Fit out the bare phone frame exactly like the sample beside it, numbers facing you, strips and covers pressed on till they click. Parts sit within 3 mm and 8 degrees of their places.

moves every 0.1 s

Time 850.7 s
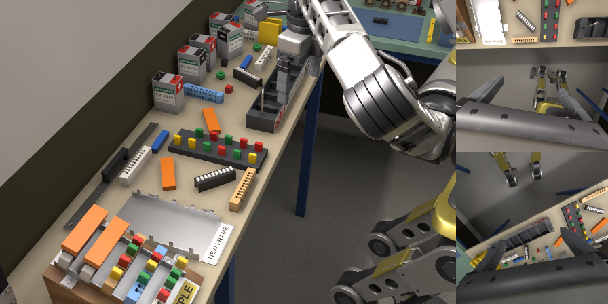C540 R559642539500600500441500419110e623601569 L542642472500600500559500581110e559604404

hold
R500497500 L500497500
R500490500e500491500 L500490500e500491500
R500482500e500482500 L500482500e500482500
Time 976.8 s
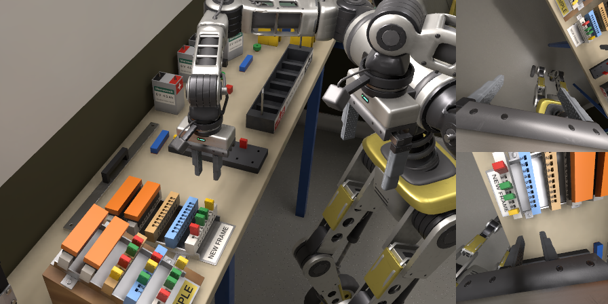C540 R496692468500600501407500537032e505634536 L558628401500600500470500595110e623590375

R497500548e503495549
R497501548500500500500
R498501548
R497502548
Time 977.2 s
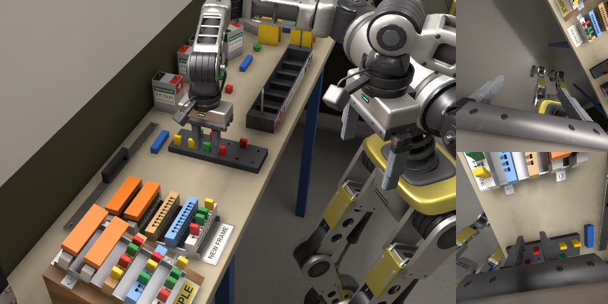C540 R495692488500600501407500537032e508633557 L558628400500600500470500595110e623590375

R497504548500500499500
R498508544
R498513537500500500500
R498517526
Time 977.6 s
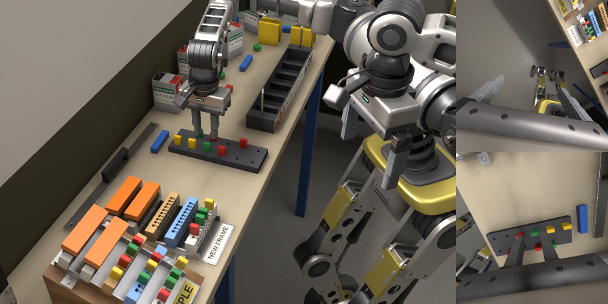C540 R494697506500600500407500537032e514635574 L558628401500600500470500595110e623590375

R499519512500500500500
R500516503
hold
hold
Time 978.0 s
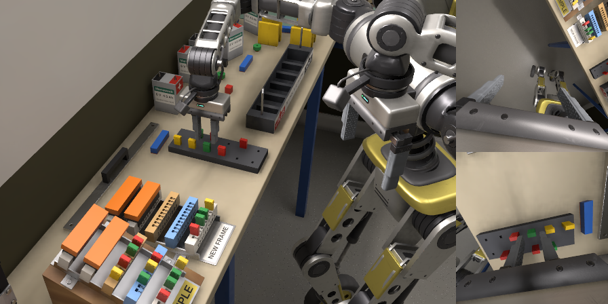C540 R494702508500600500407500537032e516638576 L558628400500600500470500595110e623590375

hold
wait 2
R500509499
R500517499
R500517500
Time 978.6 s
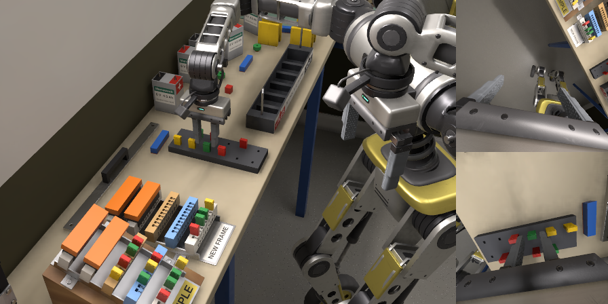C540 R494705508500600500407500537032e516639576 L558628400500600500470500595110e623590375

R500513500
hold
hold
R500500500
hold
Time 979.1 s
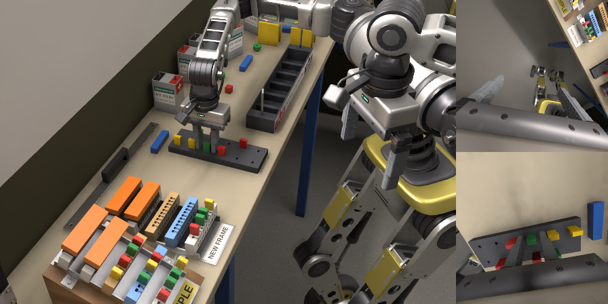C540 R494709508500600500407500537032e515641575 L558628400500600500470500595110e623590375

R500500500500500500468
hold
hold
hold
R500498500
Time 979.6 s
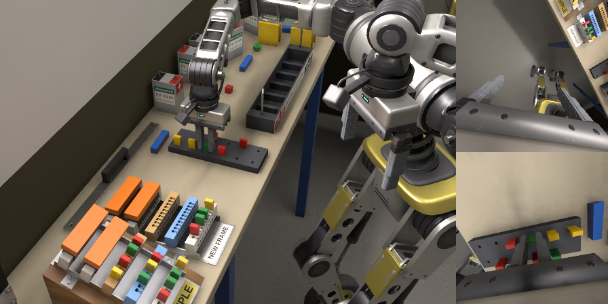C540 R494709508500600500407500537017e515641575 L558628400500600500470500595110e623590375

R500487500
R500473497e499487500
R497464484e493483487
R494462468e486483472
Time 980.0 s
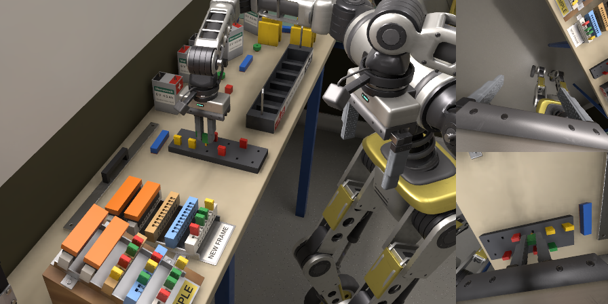C540 R494699505500600500407500537017e514636574 L558628401500600500470500595110e623589375

R491471455e482488459
R489482447e482490449
R489491443e485496446
R489495442e489499443
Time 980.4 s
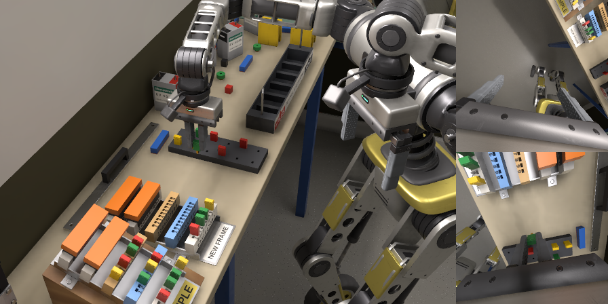C540 R489690483501600500407500537017e507632553 L558628400500600500470500595110e623590375

R489499442e494500442
R489501442
R489502442
R488502442
